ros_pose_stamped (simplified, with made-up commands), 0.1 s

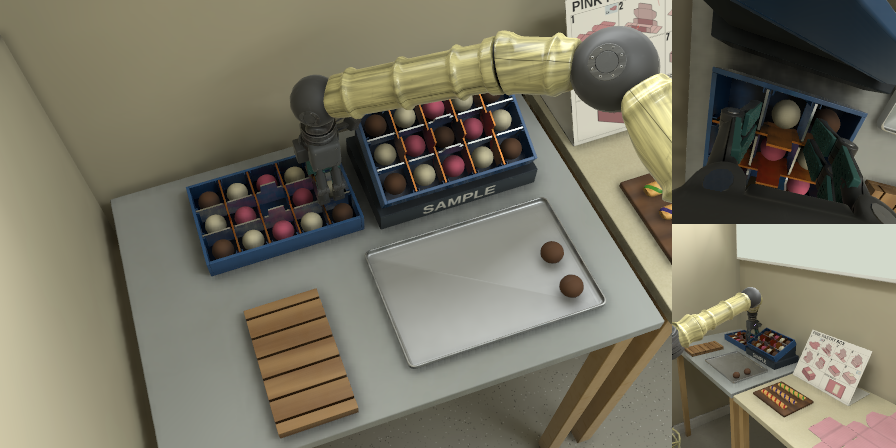R 950 -168 924, 0 0 -100, -88 47 0, 66. Base. Camera 289 387 2100, 41 -35 -84, -72 -69 -6
pose: {position: {x: 0.9503, y: -0.1677, z: 0.9240}, orientation: {x: -0.516, y: 0.857, z: -0.002, w: 0.001}}
gripper: {position: 0.0665}
base: {forward: 0.0000, left: 0.0000, turn_left: 0.000}

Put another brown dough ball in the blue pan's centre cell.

pose: {position: {x: 0.9509, y: -0.1676, z: 0.9281}, orientation: {x: -0.516, y: 0.857, z: -0.002, w: 0.001}}
